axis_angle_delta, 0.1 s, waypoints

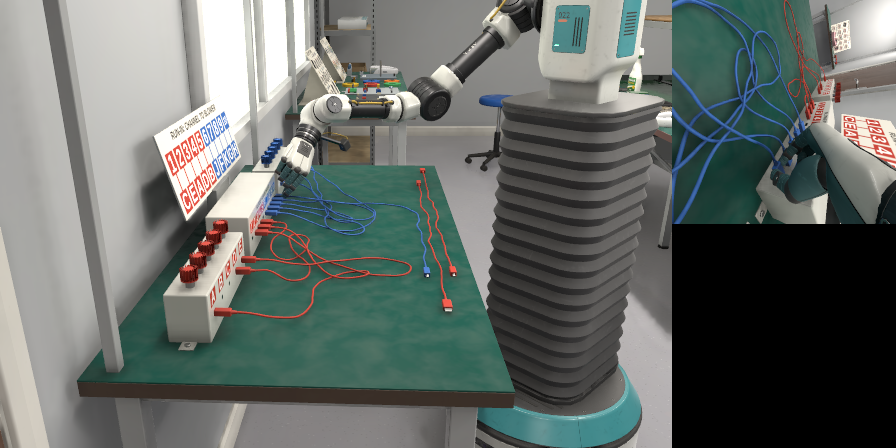R 633 -423 49, 41 -36 -84, 59 81 -6, 1, tips 20 36 123, 16 60 125, 7 45 63, -10 43 56, -22 42 51. Base. Camera 1499 763 507, -62 -70 -35, -75 66 -1

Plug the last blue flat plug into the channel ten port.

position: 0.3 -0.6 0.0; rotation: -0.68 -0.61 0.40 0.6; gripper: 0.0; thumb: -0.3 2.6 -1.2; index: 0.6 -2.9 -1.4; middle: 0.0 0.0 -0.1; ring: 0.0 0.0 0.0; little: 0.0 0.0 0.0
base: 0.0 0.0 0.0
